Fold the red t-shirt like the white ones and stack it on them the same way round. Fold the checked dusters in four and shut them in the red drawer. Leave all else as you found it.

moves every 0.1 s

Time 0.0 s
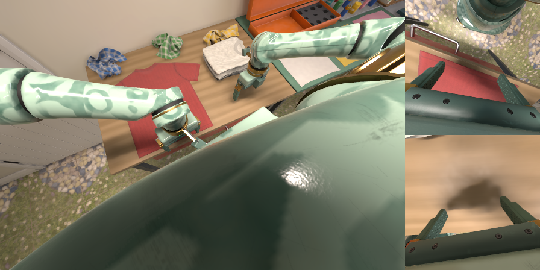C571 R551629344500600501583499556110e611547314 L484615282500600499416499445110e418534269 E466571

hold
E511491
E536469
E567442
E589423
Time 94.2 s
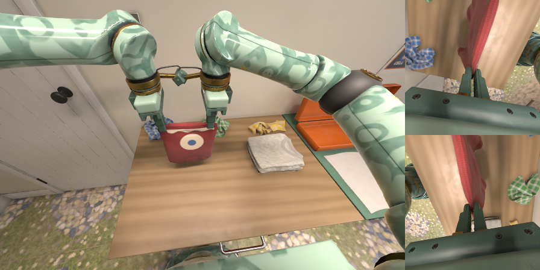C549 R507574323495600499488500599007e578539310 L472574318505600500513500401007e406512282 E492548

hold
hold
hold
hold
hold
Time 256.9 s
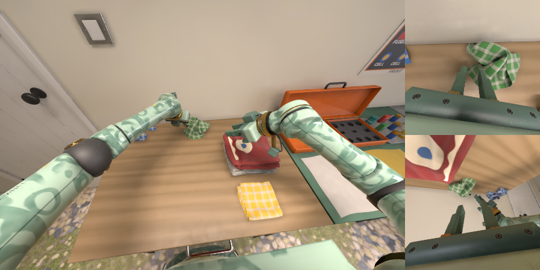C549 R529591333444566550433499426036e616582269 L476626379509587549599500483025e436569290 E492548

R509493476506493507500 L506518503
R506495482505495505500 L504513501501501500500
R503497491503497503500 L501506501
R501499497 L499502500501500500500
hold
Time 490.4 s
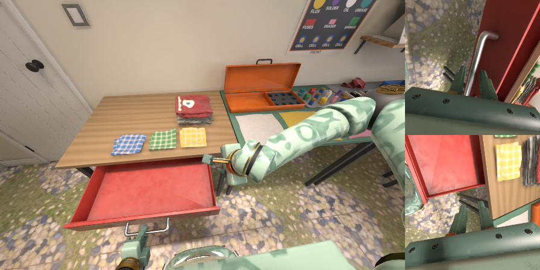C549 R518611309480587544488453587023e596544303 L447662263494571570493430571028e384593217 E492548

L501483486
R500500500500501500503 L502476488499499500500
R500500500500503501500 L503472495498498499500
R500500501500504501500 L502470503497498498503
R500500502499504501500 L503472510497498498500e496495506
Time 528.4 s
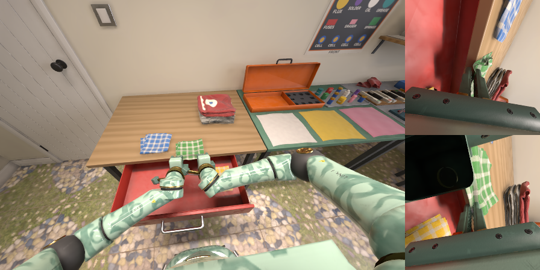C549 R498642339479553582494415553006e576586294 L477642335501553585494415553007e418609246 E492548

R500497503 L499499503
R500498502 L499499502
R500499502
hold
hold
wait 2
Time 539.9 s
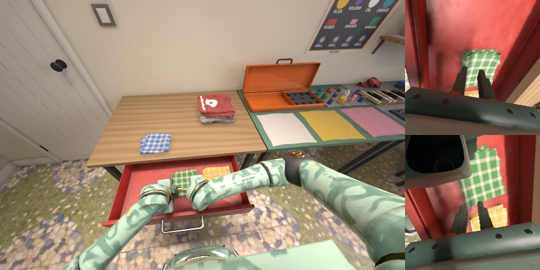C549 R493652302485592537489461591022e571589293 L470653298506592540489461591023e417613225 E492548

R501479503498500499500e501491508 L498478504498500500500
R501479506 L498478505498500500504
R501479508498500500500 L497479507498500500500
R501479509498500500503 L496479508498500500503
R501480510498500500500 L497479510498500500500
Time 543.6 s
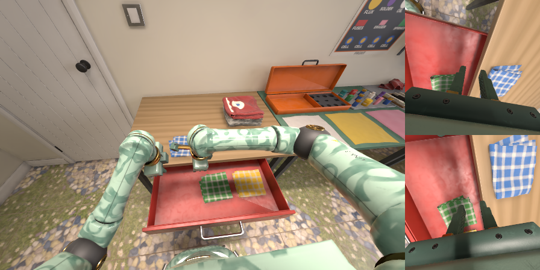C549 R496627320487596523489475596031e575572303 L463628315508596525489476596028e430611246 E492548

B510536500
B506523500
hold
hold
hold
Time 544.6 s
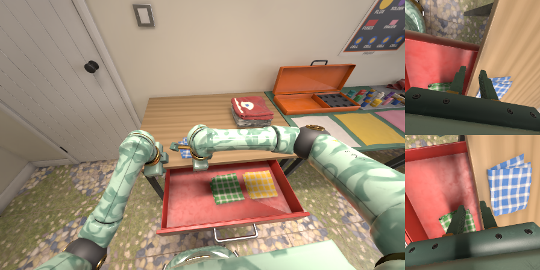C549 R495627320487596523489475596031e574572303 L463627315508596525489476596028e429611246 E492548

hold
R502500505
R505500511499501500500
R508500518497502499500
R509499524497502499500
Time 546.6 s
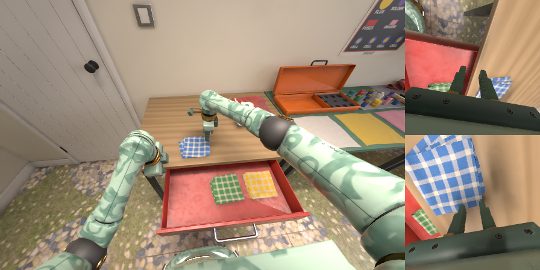C549 R509634363497600496503504600028e551565306 L463627315508596525489476596028e429611246 E492548

hold
hold
hold
hold
R501499497 B502501500
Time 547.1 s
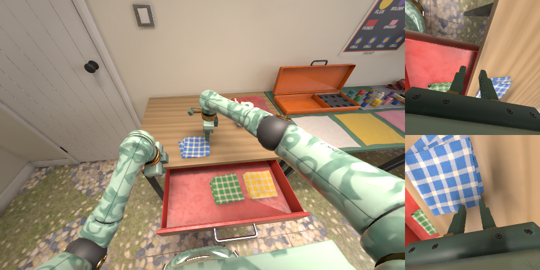C549 R509634363496600497503504600028e549565306 L463627315508596525489476596028e429611246 E492548

R503499494 B505502500
R505500492 B509503500
R505501490 B511504500
R506500489 B512504500
R505500489 B511504500
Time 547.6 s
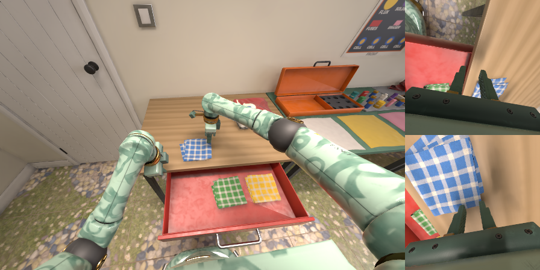C549 R511634359497600497503503600028e559567305 L463628315508596525489476596028e430611246 E492548

R505499491 B509503500
R503500494 B506502500
hold
hold
hold
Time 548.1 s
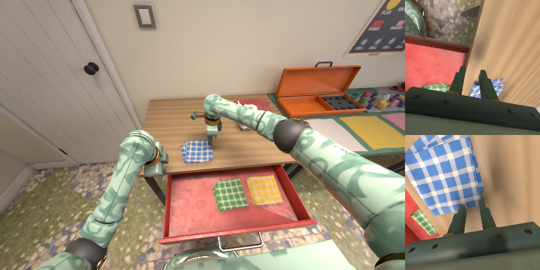C549 R512635357497600497504503600028e562568306 L463627315508596525489476596028e429611247 E492548

R501501500
R501504501500500499500
R501506501499501499500
R501507501499501499500
R502508501499501499500
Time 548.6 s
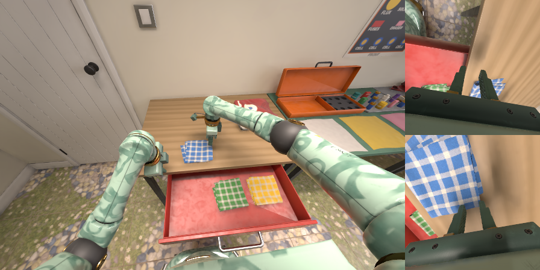C549 R513637358498600495505505600028e560569305 L463627315508596525489476596028e429611246 E492548

R502509501499501498500
R501507501
R501505501
hold
hold
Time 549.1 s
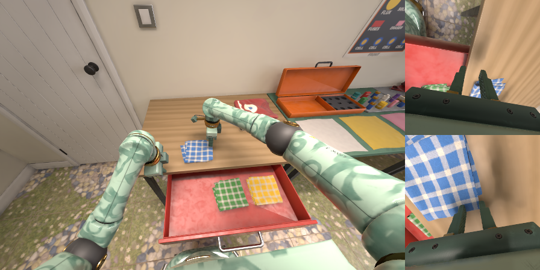C549 R513640358499600495505505600028e557570305 L463627315508596525489476596028e429611246 E492548

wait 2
R500500500
R500501500
hold
R500502499
R500502499
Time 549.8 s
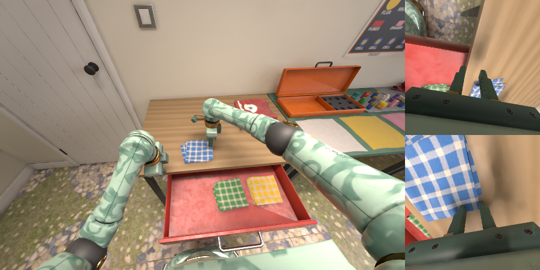C549 R513641358499600495505505600028e556570305 L463627315508596525489476596028e429611246 E492548

R500502499
R500503500
hold
R500502499
hold
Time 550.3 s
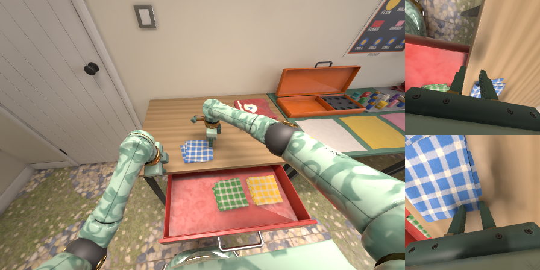C549 R513641358499600495505505600028e556570305 L463628315508596525489476596028e429611247 E492548

hold
hold
R501502499499500500495
hold
hold
R500501499
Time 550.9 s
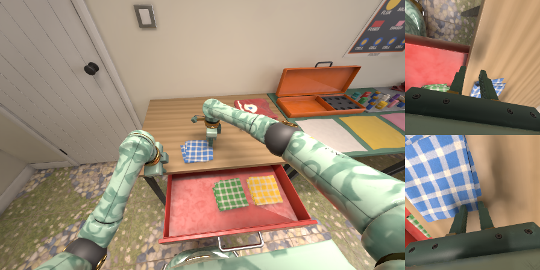C549 R513641358499600494505506600023e556570305 L463627315508596525489476596028e429611247 E492548

R500502499500500499497
hold
hold
hold
R501502499499500500496
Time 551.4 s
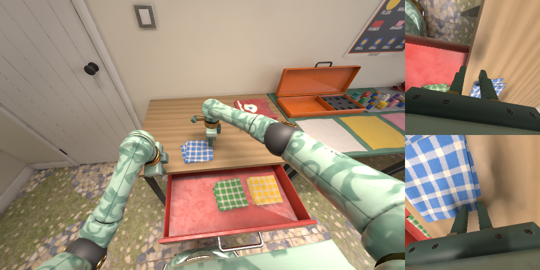C549 R513641358500600495505505600017e556570305 L463627315508596525489476596028e429611247 E492548

hold
hold
hold
R501502499500500500496
hold
hold
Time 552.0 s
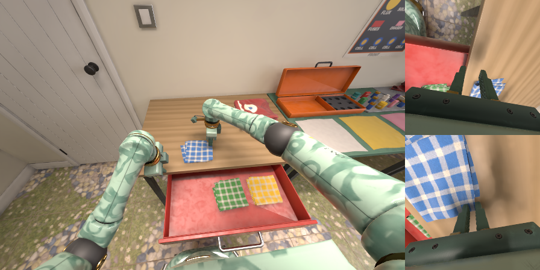C549 R513641358499600494505506600013e556570305 L463627315508596525489476596028e429611247 E492548

hold
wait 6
R500500499501500500503
R501500499501501499504
R501499498502501499500
R501497497503500499505
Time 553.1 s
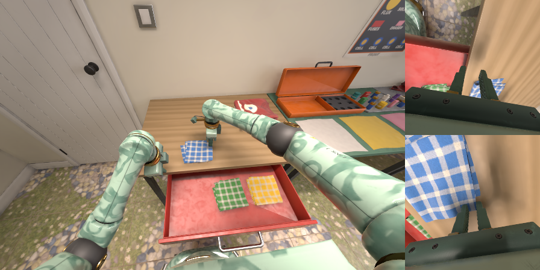C549 R513641358500600497506503600022e557570305 L463627315508596525489476596028e429611246 E492548

R501497496503500500500
R501498495502500500505
R500500494
R500500495
R500501496
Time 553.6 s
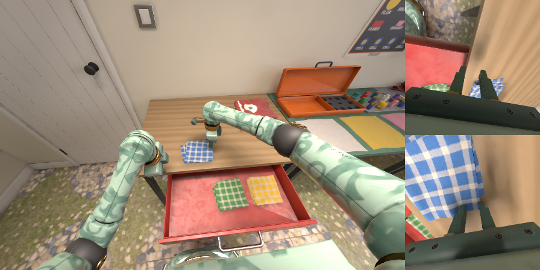C549 R513640355500600499506501600027e562571305 L463627315508596525489476596028e429611246 E492548

R500502498
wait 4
R500501499
R500502499
hold
R500503500
hold
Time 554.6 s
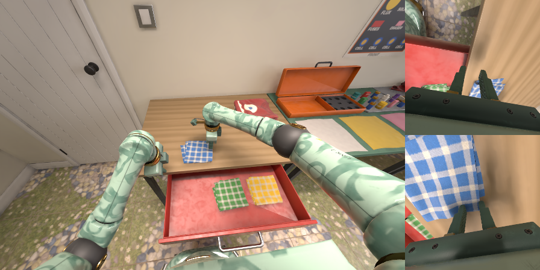C549 R513641355500600499506500600027e562572305 L463627315508596525489476596028e429611247 E492548

hold
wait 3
R500502499500500500496
hold
R500503499
hold
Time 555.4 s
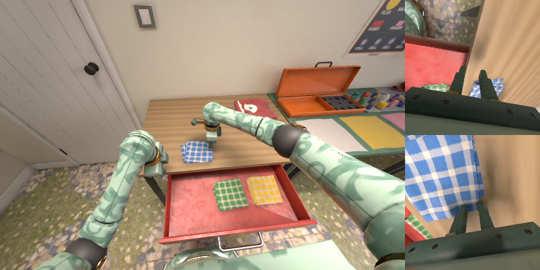C549 R513641355500600500506500600023e562572305 L463627315508596525489476596028e429611247 E492548

R501502499500500500496
hold
R500503499500500500496
hold
R500503499499500500494
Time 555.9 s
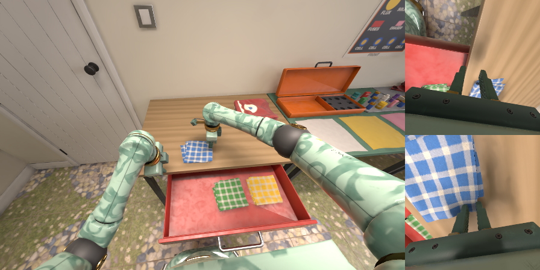C549 R513641356500600500506500600012e562572305 L463627315508596525489476596028e429611247 E492548

hold
R501503499
hold
hold
R501502499
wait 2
R501500499500500499503 L497498497
R501496499500499499508 L493496495501499500500
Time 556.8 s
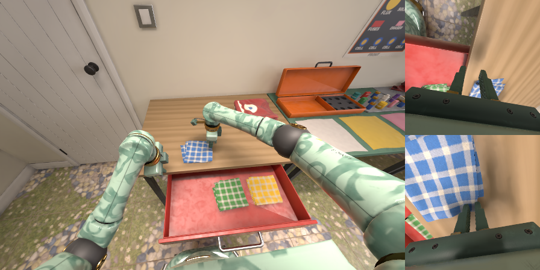C549 R513641355500600499506501600014e562572304 L462627315508596525489476596028e429611246 E492548

R500491499501497500500 L489494492502497500500
R500488499501496500506 L486492489503496500500
R499489499500493500500 L486492489
R497491498500489500507 L486493491502498501503e484499492
R494494495500486500500 L488495493502499501500e480497494
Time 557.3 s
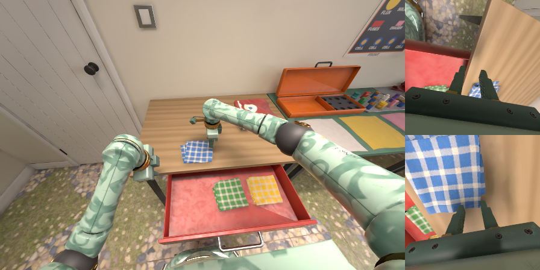C549 R513637355500600500495500600033e564570305 L456624310506595530484472595031e424612242 E492548

R492495493500485500507 L490495493502500500500e480496494
R489496491500485500500 L491495493502500500500e485498494
R487496490500485500506 L491495494502500500500
R486497489499485499500 L491496495502500500500
R487497490499485500506 L492496495502500501500
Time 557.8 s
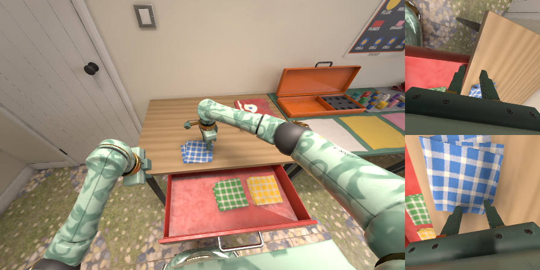C549 R507634350501600500468500595046e562570305 L451621307506594533484468593031e416610238 E492548

R487499490500485500500 L492497495502499501500
R488500490500485500505 L493497495502499500500
R487501490500485500500 L494497495502500500500
R487502490500485500505 L494497495501500500503
R487504490500485500500 L494497495501500500500
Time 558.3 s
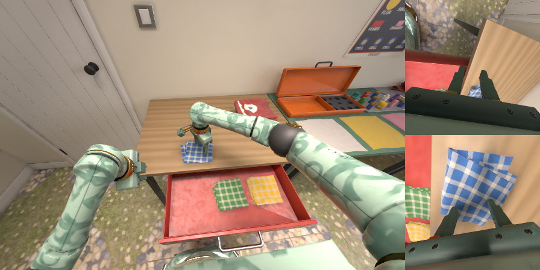C549 R500635345501600500443500582062e559571305 L447620305505593537483465592034e413610235 E492548

R489505492500485500505 L494497495501500500500
R492507494500486500500 L494498495502500501500
R495509496500488500500 L493498495
R498510498500493500500 L494499496
R500509499 L496500498
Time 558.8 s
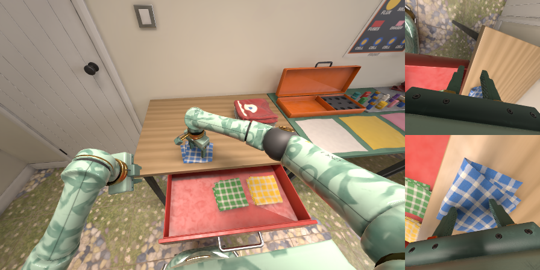C549 R496639343501600500426501568067e555574303 L444619303504592539484463591034e410610231 E492548

R501506500
hold
L500499499
hold
hold
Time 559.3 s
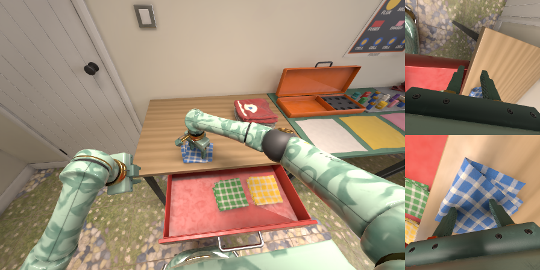C549 R497641343501600500426501568067e555574303 L443619302504592538484463591034e410610231 E492548

hold
R500501500
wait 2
R500501500500503501500
R499501500500507501500
R499501501500512500500
R498501502500515500500
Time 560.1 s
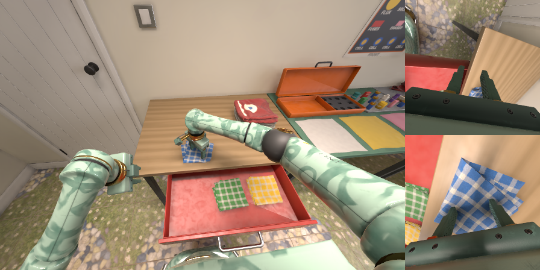C549 R496641343500600500433500574066e555574303 L443619302504592538484463591034e410610231 E492548

R498501502500517500500
R498501502500517500500
R499501502500517500500
R499501502500517500500
R499501502501517500500
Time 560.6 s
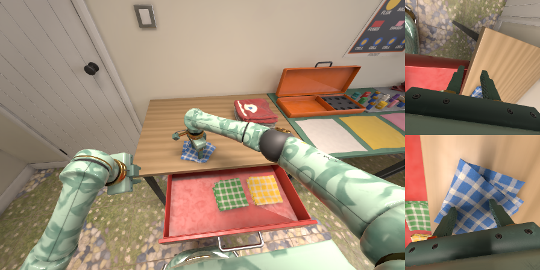C549 R495641344500600499457501590066e553574303 L443619302504592538484463591034e410610231 E492548

R498501502501517500500
R498501502500517501500
R499501501500517501500
R499501501500518500500
R499501501500517500500
